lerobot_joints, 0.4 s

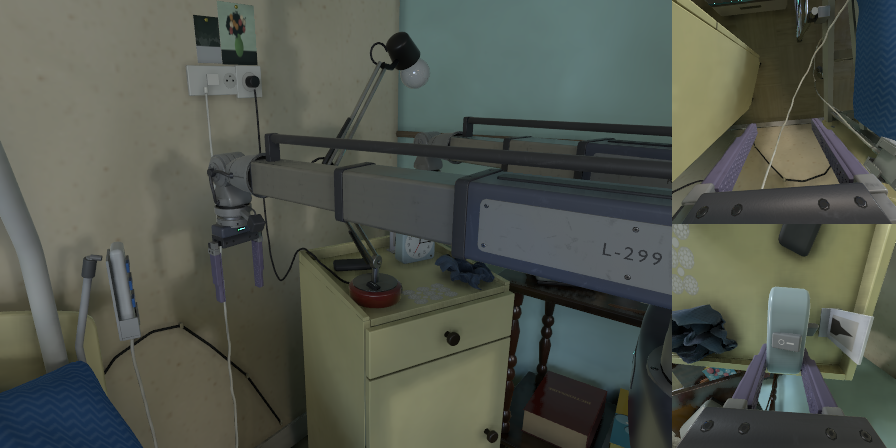R joints 16 140 140 0 -90 97, 701 -362 869, 0 0 -100, 92 -40 0, 40. L joints 0 162 180 0 -90 0, 793 170 869, 0 0 -100, 0 100 0, 80. Torso joints 618. Camera 82 632 1243, 66 -69 -28, -73 -69 -2
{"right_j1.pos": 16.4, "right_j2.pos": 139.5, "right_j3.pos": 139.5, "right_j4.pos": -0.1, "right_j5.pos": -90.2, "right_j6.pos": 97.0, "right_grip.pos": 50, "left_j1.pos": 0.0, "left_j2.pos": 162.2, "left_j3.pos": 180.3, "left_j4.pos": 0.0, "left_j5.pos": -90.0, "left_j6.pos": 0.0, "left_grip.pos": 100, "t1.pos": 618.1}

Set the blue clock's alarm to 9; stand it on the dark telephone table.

{"right_j1.pos": 16.4, "right_j2.pos": 139.4, "right_j3.pos": 139.4, "right_j4.pos": -0.2, "right_j5.pos": -90.3, "right_j6.pos": 97.0, "right_grip.pos": 37, "left_j1.pos": 0.0, "left_j2.pos": 162.4, "left_j3.pos": 180.5, "left_j4.pos": 0.0, "left_j5.pos": -90.0, "left_j6.pos": 0.0, "left_grip.pos": 100, "t1.pos": 632.4}
